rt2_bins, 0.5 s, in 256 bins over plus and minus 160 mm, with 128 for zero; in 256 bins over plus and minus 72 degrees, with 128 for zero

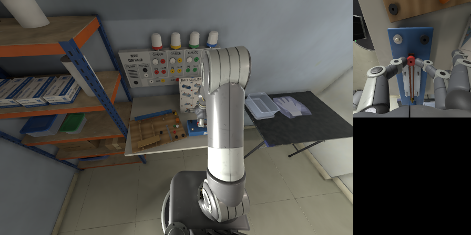R 551 -2 946, 0 0 -100, 100 6 0, 17, tips 0 -24 175, 30 104 172, 0 17 177, -30 104 172. Base. Camera 16 157 1683, 61 1 -79, 2 -100 0

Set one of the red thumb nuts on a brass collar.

0 128 128 128 128 128 25 250 128 128 128 128 124 130 128 127 128 128 124 130 128 128 128
